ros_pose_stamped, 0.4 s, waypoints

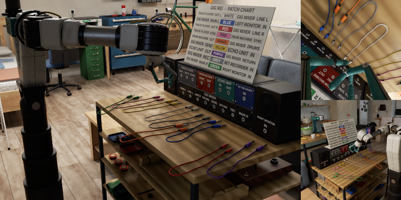R 582 -148 123, 46 -7 -89, -17 97 -17, 35, tips 0 -14 167, -38 -22 122, -13 7 167. Base. Camera -212 -1421 569, 45 84 -31, 88 -48 -2
pose: {position: {x: 0.5819, y: -0.1478, z: 0.1226}, orientation: {x: -0.104, y: 0.965, z: -0.061, w: 0.232}}
gripper: {position: 0.0354}
thumb: {thumb_x: 0.0000, thumb_y: -0.0144, thumb_z: 0.1672}
index: {index_x: -0.0377, index_y: -0.0219, index_z: 0.1223}
middle: {middle_x: -0.0126, middle_y: 0.0068, middle_z: 0.1674}
base: {forward: 0.0000, left: 0.0000, turn_left: 0.000}

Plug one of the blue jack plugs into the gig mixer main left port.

pose: {position: {x: 0.6505, y: -0.2949, z: 0.0444}, orientation: {x: -0.044, y: 0.976, z: -0.066, w: 0.202}}
gripper: {position: 0.0356}
thumb: {thumb_x: 0.0000, thumb_y: -0.0145, thumb_z: 0.1673}
index: {index_x: -0.0373, index_y: -0.0218, index_z: 0.1229}
middle: {middle_x: -0.0127, middle_y: 0.0069, middle_z: 0.1675}
base: {forward: 0.0000, left: 0.0002, turn_left: 0.000}
